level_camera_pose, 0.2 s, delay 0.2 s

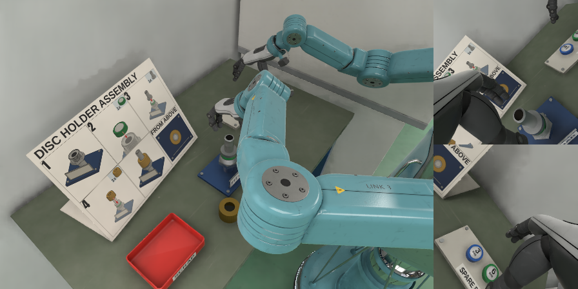R 117 626 841, 0 100 0, -91 0 41, 96, tips 15 -12 123, 21 106 124, 4 106 125. L 33 578 557, 0 100 -1, 74 -1 -68, 66, tips 15 -6 125, 22 -87 126, 4 -87 126. Camera 1607, 0 75 66, 100 0 0
R529657460500600500409500541096t500500500i500500500m500500500 L508645389500600499574499432066t500500500i500500500m500500500

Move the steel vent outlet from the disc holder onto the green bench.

R529656460500600500409500541096 L508645391500600500570500429066t500501500i500499500
